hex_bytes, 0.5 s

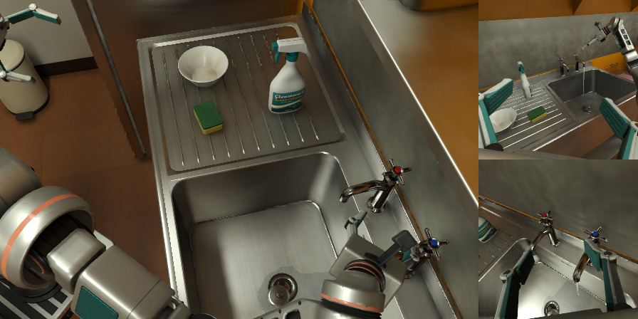R 272 743 298, 47 59 65, 81 0 -59, 91. L -436 665 705, 96 14 -23, -27 29 -92, 144. Camera 1915, 0 85 53, 100 0 0

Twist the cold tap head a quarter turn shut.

78AB1E9B77547068B15EE800800800800800800000
